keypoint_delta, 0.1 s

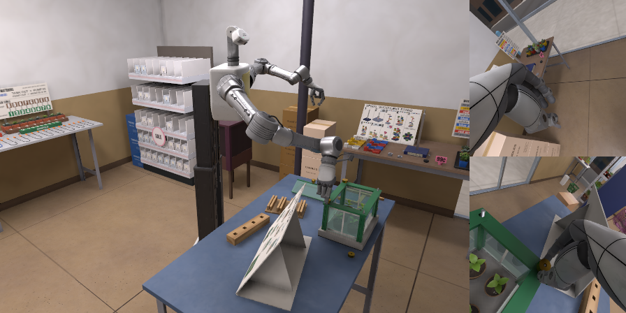R 377 670 1171, 1 100 1, -43 1 -90, 8, tips 16 32 134, 17 67 135, 7 47 74, -11 43 65. L 543 467 2111, 0 100 0, -100 0 2, 18, tips 16 -34 134, 26 -68 135, 7 -68 135, -11 -44 71. Base. Camera 851, -1 37 93, 100 2 0

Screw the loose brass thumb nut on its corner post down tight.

R501500500496500491501499507t502520493i503483494m500500497r500501498 L499500500496499499505499499t500500500m500500500r500500500 B500500500
